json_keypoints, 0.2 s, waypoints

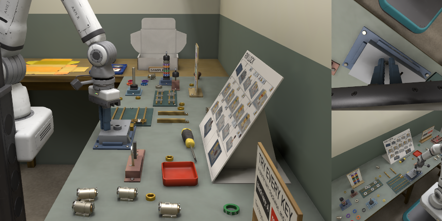R -56 -341 49, 0 0 -100, 78 62 0, 8. Base. Camera -1219 -508 452, 96 -2 -29, -2 -100 0
{"arm": {"points": [-55.7, -340.7, 168.9, -66.6, -349.4, 48.9, -44.6, -331.9, 48.9]}, "base": [0.0, 0.0, 0.000]}

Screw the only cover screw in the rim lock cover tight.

{"arm": {"points": [-55.8, -340.6, 169.8, -65.6, -342.0, 49.8, -45.8, -339.2, 49.8]}}
